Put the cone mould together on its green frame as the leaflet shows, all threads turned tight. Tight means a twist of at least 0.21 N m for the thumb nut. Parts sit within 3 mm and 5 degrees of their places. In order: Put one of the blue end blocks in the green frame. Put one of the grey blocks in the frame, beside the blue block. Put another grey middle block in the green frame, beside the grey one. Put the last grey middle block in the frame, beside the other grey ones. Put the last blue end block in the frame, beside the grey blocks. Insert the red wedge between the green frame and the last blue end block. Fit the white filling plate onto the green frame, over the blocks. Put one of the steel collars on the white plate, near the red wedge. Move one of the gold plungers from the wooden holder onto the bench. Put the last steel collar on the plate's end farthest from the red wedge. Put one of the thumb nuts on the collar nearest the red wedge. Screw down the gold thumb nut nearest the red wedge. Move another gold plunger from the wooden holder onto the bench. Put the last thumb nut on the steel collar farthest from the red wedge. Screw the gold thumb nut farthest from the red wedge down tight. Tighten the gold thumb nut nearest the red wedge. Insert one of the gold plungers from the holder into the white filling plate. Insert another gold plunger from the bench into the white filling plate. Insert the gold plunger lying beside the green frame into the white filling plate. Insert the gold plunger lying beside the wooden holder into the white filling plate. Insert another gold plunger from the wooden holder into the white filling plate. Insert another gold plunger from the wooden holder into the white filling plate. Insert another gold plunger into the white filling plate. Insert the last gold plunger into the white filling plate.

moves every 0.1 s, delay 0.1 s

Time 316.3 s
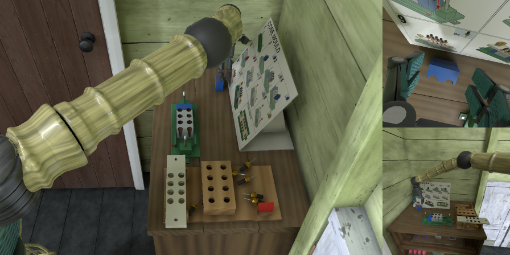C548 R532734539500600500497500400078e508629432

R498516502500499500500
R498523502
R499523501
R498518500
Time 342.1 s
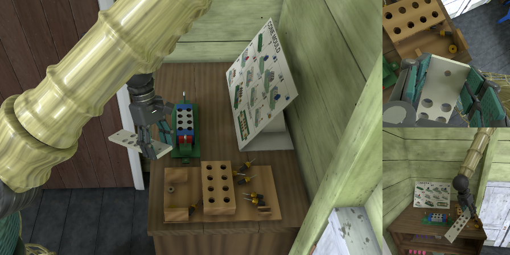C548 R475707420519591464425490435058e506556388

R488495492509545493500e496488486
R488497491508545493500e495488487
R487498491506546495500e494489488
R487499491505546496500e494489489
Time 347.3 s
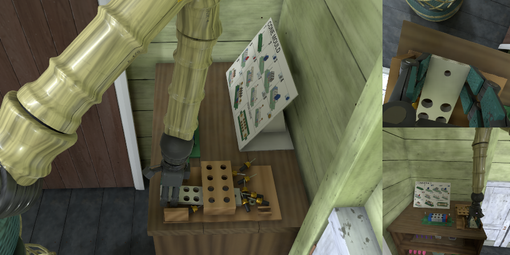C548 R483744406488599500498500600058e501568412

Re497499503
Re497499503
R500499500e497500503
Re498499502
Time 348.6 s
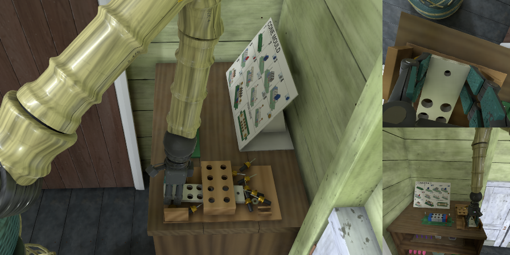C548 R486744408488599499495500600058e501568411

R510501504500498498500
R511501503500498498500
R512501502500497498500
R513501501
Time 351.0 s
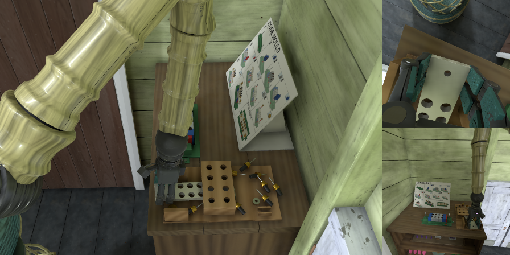C548 R477742407485599498487500599058e498566413

R470480495499499510500
R474484493499497508500
R478489492499494505500
R485494493499492503500
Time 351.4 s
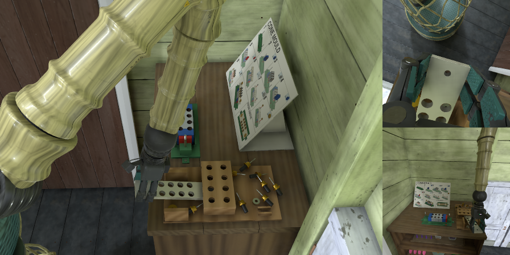C548 R464735404473596496485500599058e505563401

R493497495499492501500
R504500497500492499500
R512502499501493498500
R514504503501495497500
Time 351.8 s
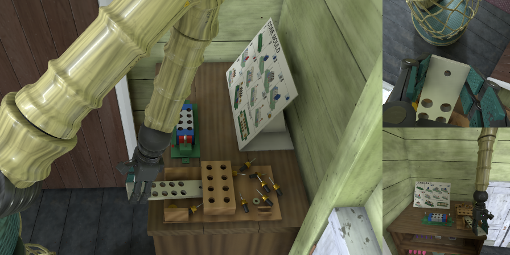C548 R460734402471595492473500596058e504562401

R513506505501498496500
R512508505501500495500
R513509504502500495500
R513509503502499495500
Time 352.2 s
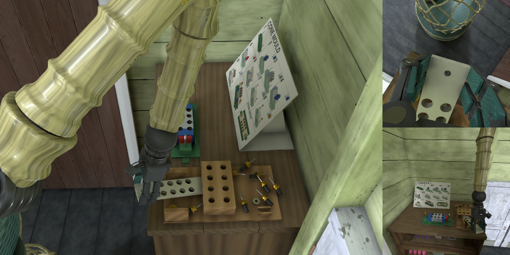C548 R466737403476597492469500595058e502563405

R513508503502499495500
R513507504501500495500
R514507504501500495500
R515506503502499496500
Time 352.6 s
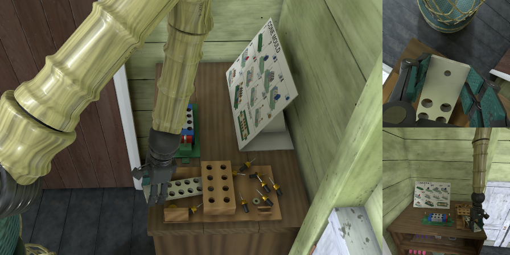C548 R472740405482598494468500595058e498565413

R516505502502499496500
R516504503
R516504503501500497500
R516503503501499497500
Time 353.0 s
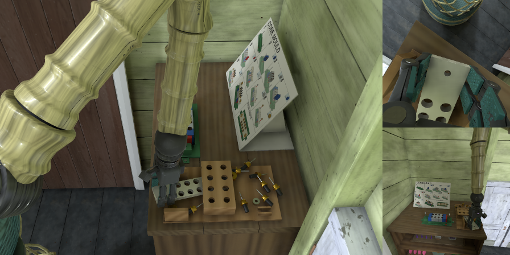C548 R479743406486599495467500595058e497567416

R515502502501499497500
R513501502
R511501501500500498500
R507501500500500498500
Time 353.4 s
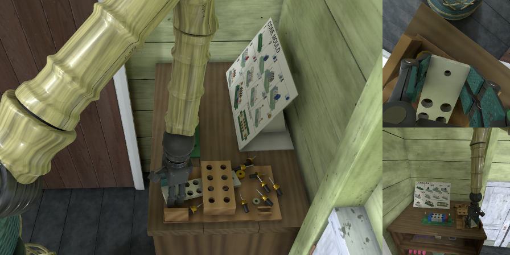C548 R486745407489599496467500594058e499568415

R502500500
hold
hold
hold
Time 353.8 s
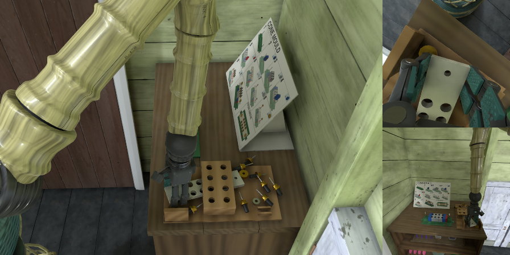C548 R487745407491599496467500594058e498568415

hold
R491497499500500501500
R482495498
R473492496499501502500
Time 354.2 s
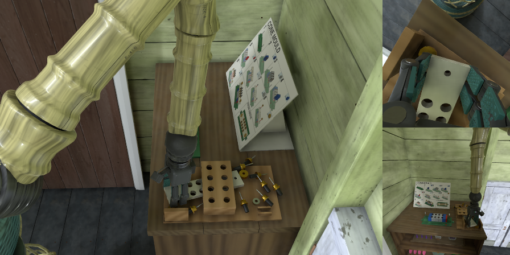C548 R486745407490599496467500594058e498568415

R467489496498501504500
R465485495498502507500
R469481494498503509500
R476478496497503511500e540492437
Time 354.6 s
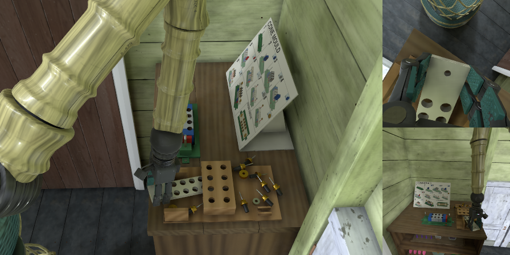C548 R473740405484598494468500595058e496565414

R483475500496504512500e546496425
R486473503496506513500e540500427
R485470505497508515500e534505429
R481474506497509513500e526507445
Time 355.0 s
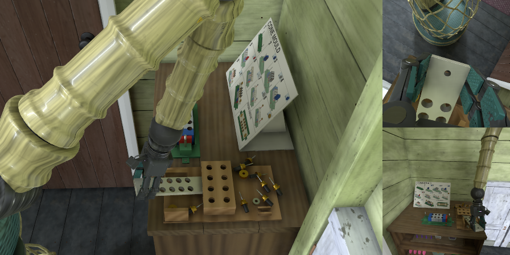C548 R464730405466593491475500597058e512562387

R475484506499510508500e511506477
R476488505500508503500
R486481502500504500500
R500469498e486473477
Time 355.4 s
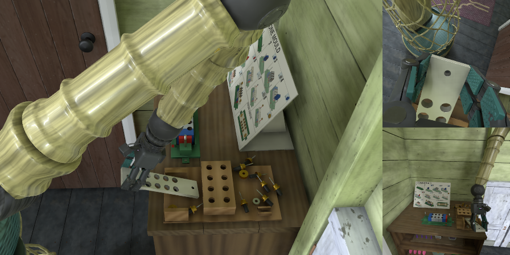C548 R455722407452588494488500599058e518563373

R513459495500498499500e477461469
R524458501500495498500e470458474
R533467514500491496500e474469489
R538482528501485494500e483484509
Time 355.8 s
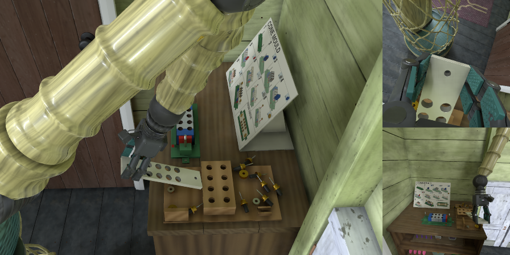C548 R460707406454588494486499599058e509548362

R542498540502478491500e488497532
R541511547504472489500e489506549
R536519551506467488500e487510558
R531523552509463488500e486512558
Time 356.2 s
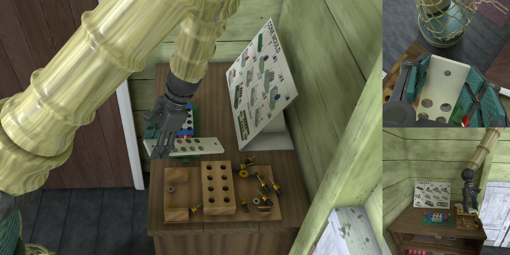C548 R477704421467593484456500590058e504546372

R526525551511460489500
R522525547513458490500
R518525541514458492500
R514523534513462495500e500516522
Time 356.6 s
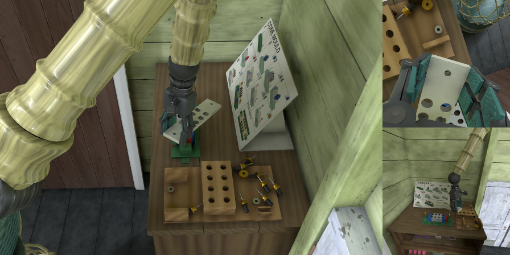C548 R489715442491599486414500551058e500552394

R509520526511469497500
R506519517508477498500
R503518510505484499500
R500515506503490500500
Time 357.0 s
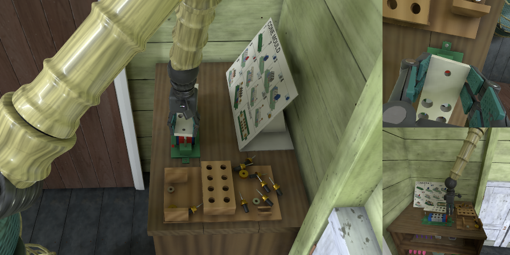C548 R494724453500600498400500506058e501559402

hold
hold
hold
R499499500501500500500
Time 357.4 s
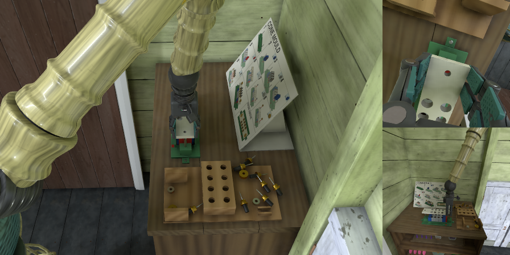C548 R495728455500600500400500497058e501562404

hold
hold
R500501500
R501503501502500500500
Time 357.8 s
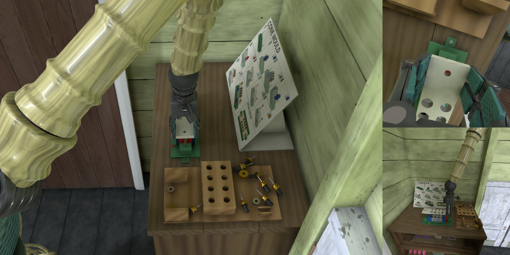C548 R495728455500600501400500497058e501562404

R501504502
R500505501
R499505500
R499504500
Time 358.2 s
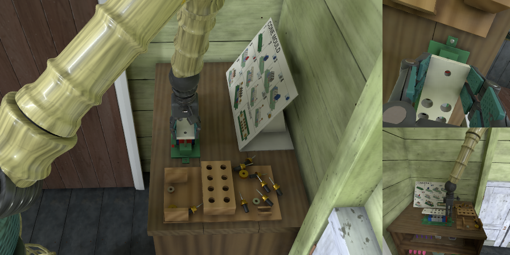C548 R495730456500600502400500497058e501563406

R500502500
hold
hold
hold
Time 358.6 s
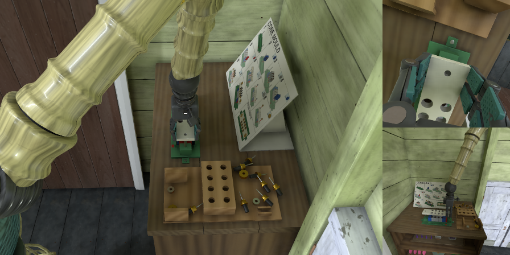C548 R495731455500600502400500497058e501564407

R499500500
R499502500500500501500
R499504500
R500505500
R500505500
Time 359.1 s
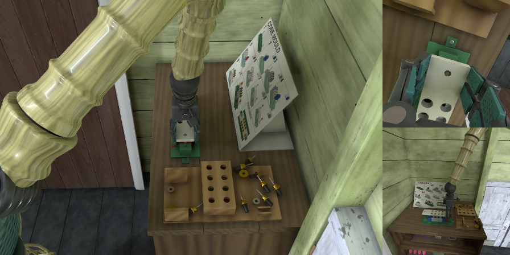C548 R495732455500600501400500497058e502565407

R499503500
R499502500
R500501500
R500502500
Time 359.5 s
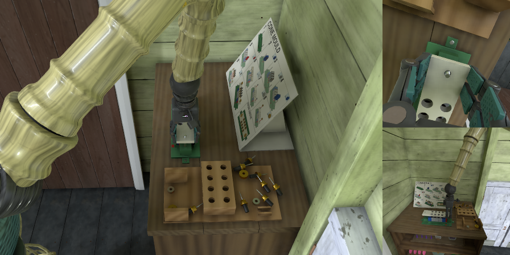C548 R495734455500600501400500497058e502566409

hold
R499502500e500502502
R499503500e500503503
R499504500e499503504
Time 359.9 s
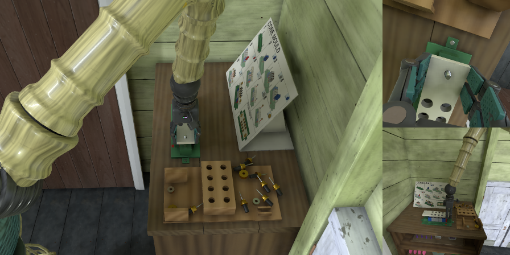C548 R495736455500600501400500497058e502567410

R499505500e498503505
R499505500e499503504
R500504500
hold
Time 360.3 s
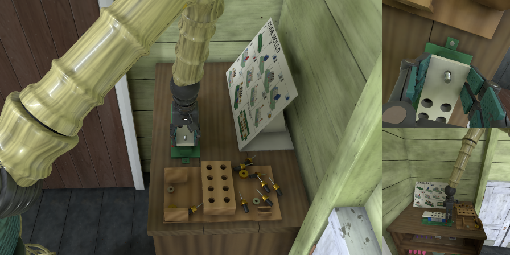C548 R495738455500600501400500497058e502569411

hold
R499501500500500500510
hold
hold
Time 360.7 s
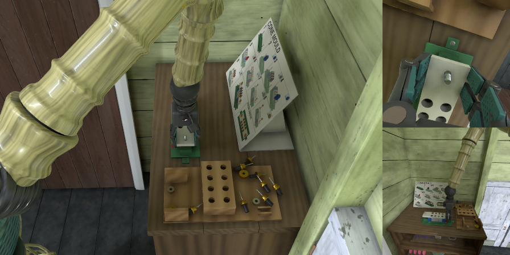C548 R495738455500600502400500497064e501569412

hold
R500498500
R500490500
R499482499
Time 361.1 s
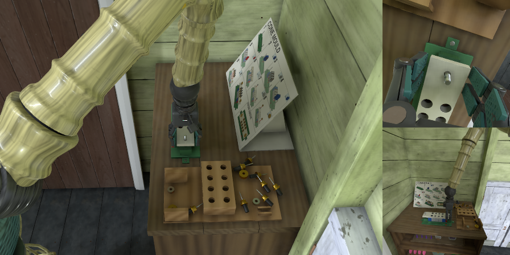C548 R495739455500600502400500497068e502569412

R498477495500499500500
R497478488500498500500
R495490473499496500500e496484488
R492503456499495500500e487486502
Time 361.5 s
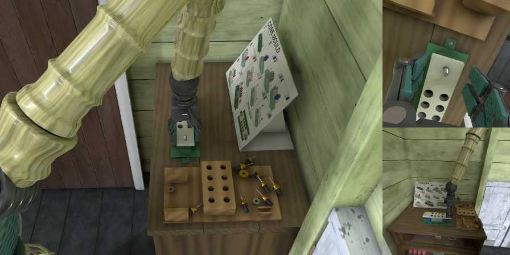C548 R494730453500600502400500496068e502562405

R489508446499493500500e475486516
R488507445499492500500e463487529
R489505456499493500500e460492535
R493503471499495500500e461498535
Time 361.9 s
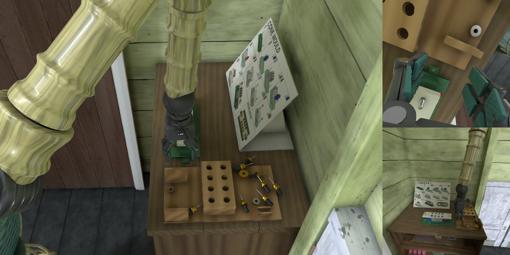C548 R490732432500600501401500486068e491556411

R497501487499497500500e476500521
R499501495e495501505
hold
hold
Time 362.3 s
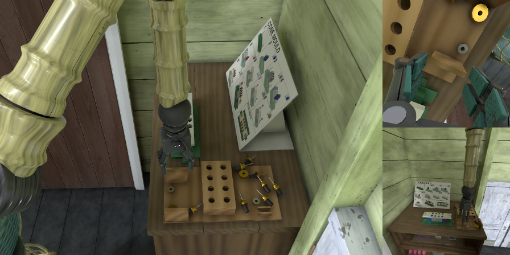C548 R489733425500600501402500481068e480556422

R498499494499500500467
R497499486
R495504475e457512541
R493511469
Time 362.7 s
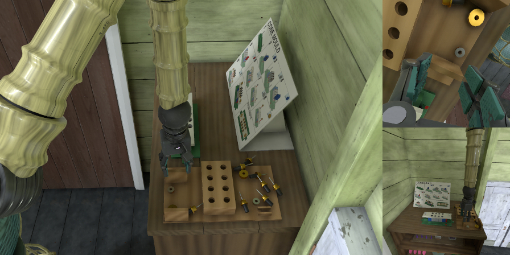C548 R488733422499600500402499481045e477556424

R492521474
R492529482
R495532491
R498528497
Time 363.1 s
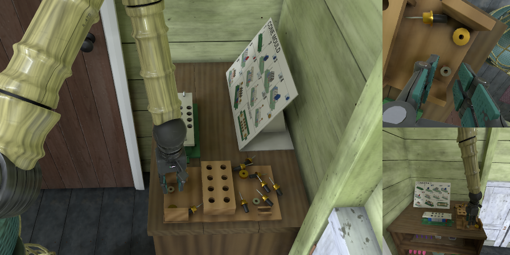C548 R485741411500600500402500481035e462571445

R499520500
R499512500
R499506500
hold
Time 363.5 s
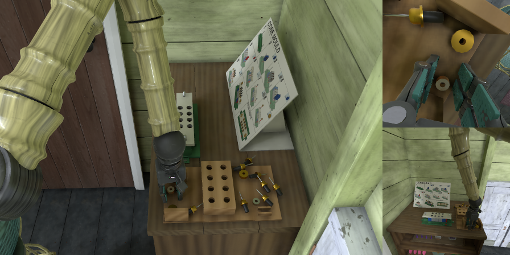C548 R485750411500600500402500481035e460583452

hold
R500500500500500500480
hold
hold
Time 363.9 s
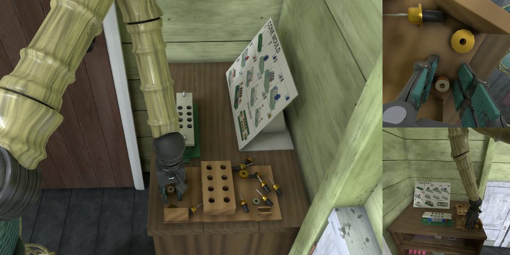C548 R485751411500600500402501481035e460584453

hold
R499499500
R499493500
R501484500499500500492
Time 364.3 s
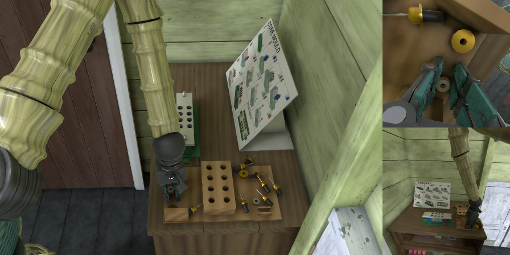C548 R485751411500600500402500481021e460584453

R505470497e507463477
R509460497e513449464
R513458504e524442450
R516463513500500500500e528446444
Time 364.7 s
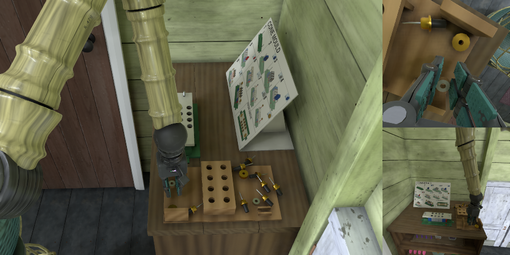C548 R487739410500600500402500481021e462569443

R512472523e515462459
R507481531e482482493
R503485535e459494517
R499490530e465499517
